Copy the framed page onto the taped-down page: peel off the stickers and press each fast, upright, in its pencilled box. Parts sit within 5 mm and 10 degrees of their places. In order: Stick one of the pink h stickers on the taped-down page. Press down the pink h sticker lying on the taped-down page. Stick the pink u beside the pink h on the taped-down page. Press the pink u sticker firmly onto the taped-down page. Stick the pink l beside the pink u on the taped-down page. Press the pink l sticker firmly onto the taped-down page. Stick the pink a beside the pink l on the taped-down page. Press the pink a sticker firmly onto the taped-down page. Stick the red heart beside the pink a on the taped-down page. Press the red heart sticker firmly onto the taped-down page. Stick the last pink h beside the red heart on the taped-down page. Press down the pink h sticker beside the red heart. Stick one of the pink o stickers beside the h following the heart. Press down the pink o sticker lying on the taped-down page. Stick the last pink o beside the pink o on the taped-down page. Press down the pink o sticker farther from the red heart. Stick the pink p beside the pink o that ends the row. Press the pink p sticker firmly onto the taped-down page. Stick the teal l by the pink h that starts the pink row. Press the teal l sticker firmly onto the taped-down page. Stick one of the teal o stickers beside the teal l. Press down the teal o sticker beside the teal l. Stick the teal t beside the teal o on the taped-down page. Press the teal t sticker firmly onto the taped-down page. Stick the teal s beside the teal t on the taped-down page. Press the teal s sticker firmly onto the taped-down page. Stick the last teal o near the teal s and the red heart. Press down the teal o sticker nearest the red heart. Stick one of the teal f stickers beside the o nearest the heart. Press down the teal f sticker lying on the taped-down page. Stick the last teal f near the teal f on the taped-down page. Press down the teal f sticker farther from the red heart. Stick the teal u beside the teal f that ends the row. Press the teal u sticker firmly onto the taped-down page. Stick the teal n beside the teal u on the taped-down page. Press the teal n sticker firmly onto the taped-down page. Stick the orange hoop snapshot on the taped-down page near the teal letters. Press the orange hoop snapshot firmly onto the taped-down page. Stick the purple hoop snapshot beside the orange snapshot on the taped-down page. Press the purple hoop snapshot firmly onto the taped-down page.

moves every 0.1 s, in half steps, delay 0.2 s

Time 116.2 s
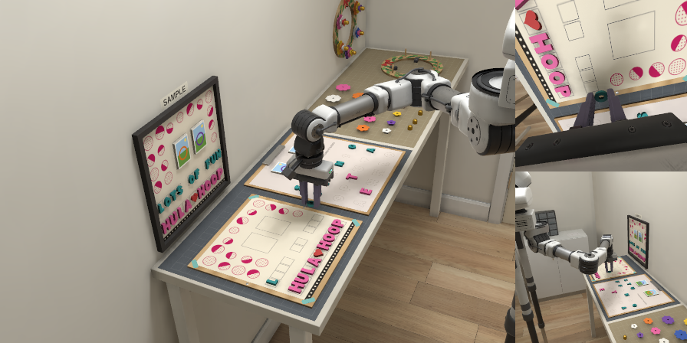C533 R516727547500600500411500546024e595671595

R452500392e399510454
R452500392e401512447
R452500392
R452500392
R456502397
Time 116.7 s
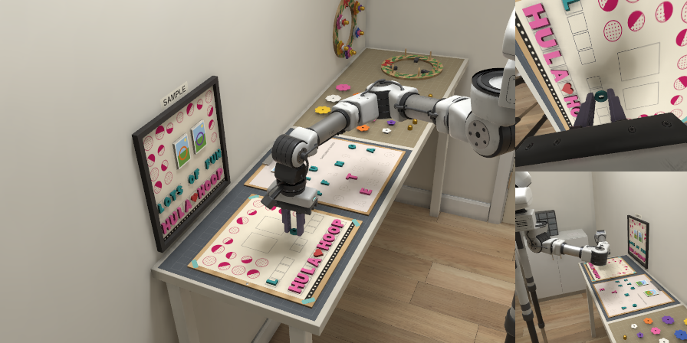C533 R504727518500600500411500546024e569672585

R460506407
R469508429
R479508454
R489504478
R496502493
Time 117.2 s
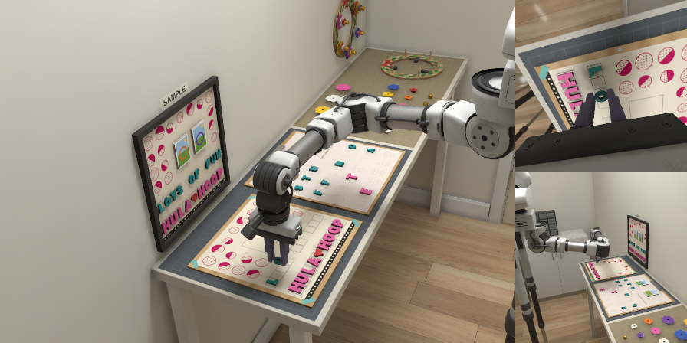C533 R494729495500600500411500546024e549672569

hold
hold
R502514500
R501528498
R501530498e503522497
R502524500
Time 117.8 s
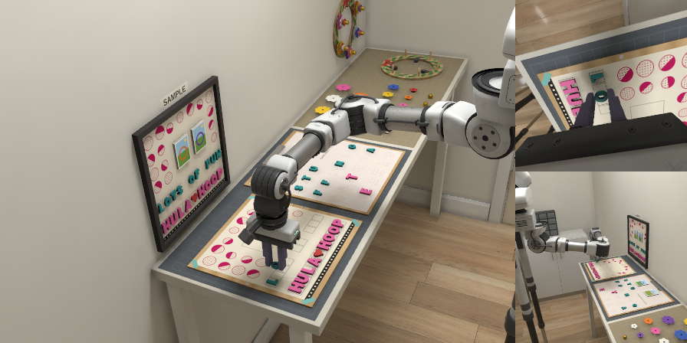C533 R493730493500600500411500546024e547673567

R502516500
R500510500
R500506500
R500504500
R500504500
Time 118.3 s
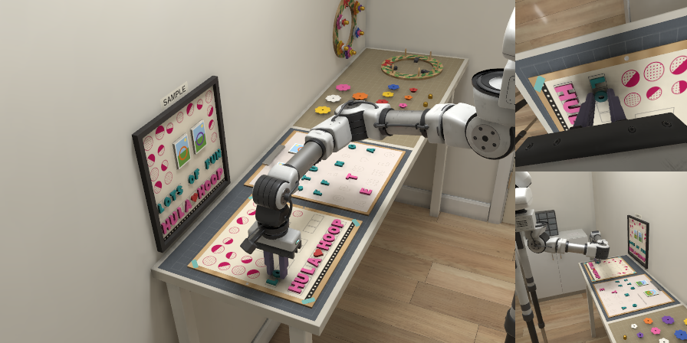C533 R494735493500600500411500546024e547677566

R500504502500500500510
R500504502500500500509
hold
hold
hold
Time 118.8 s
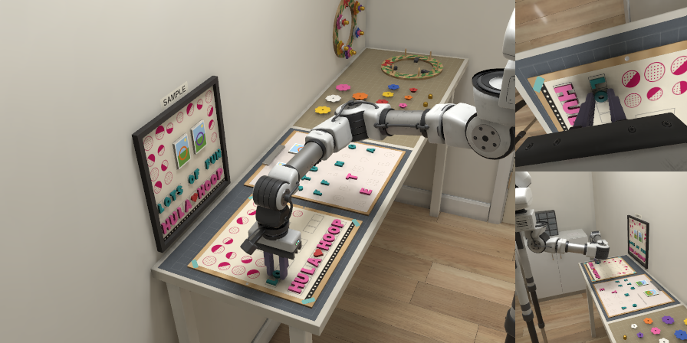C533 R494736493500600500411500546030e547677566

R500492498
R500484498
hold
hold
R500502502
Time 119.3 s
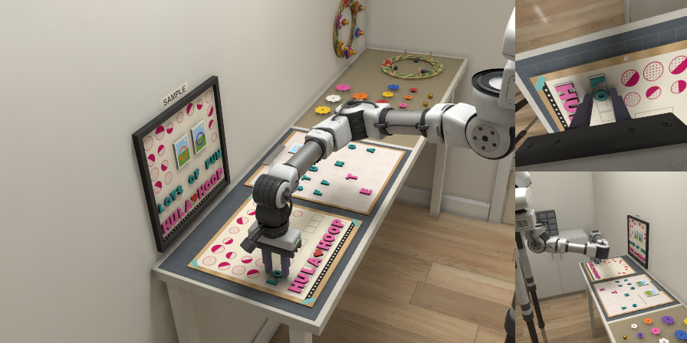C533 R494734493500600500411500546033e547676566

R500502502500500500480
hold
hold
hold
hold
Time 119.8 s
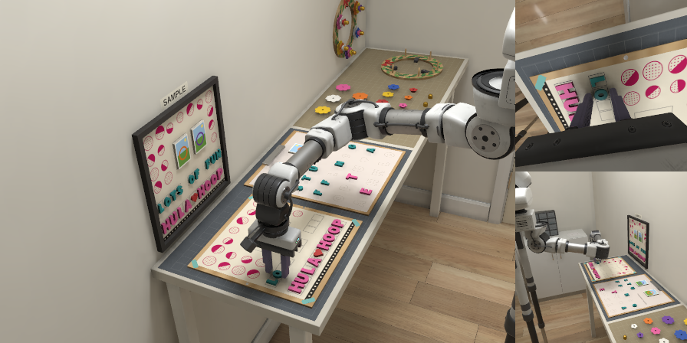C533 R494734493500600500411500546025e547676566

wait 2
R500502500
R500504500
hold
R498504500
hold
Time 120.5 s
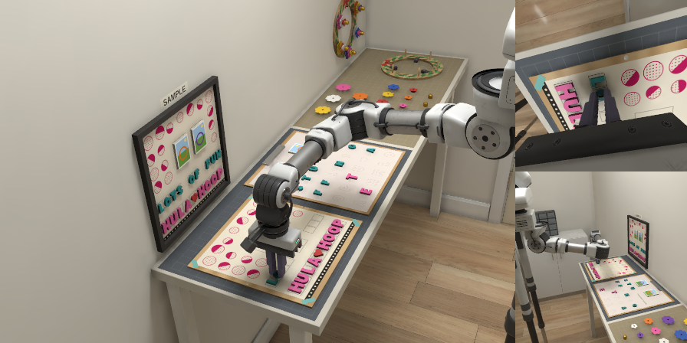C533 R494735493500600500411500546013e547676566

R500506500
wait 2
R500496500
R500486502500500500525
R503474512
R507466529
R513470557
R519478582
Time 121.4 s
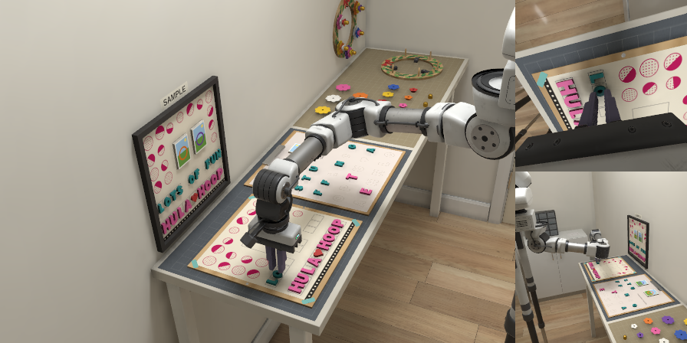C533 R494731495500600500411500546021e548675567

R523488601e567496558
R526496611e578500560
R527500615e583496559
R527500617e584494552
R529498615e582494545
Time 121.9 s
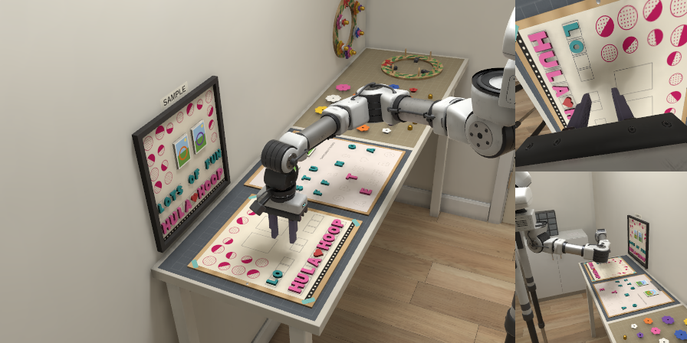C533 R499727518500600500411500546038e562672581

R529500615e581494539
R527500615e578492533
R527500617e576494528
R527500617
R527500615
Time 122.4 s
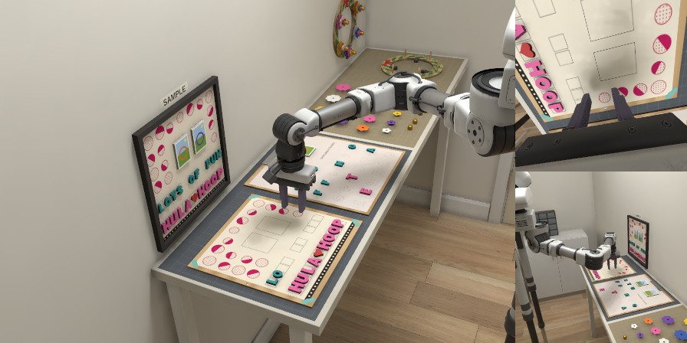C533 R506727548500600499411500546038e584671592

R527500615
R529500615
R527504609
R525506597e536500504
R517506574502500500500e527504502
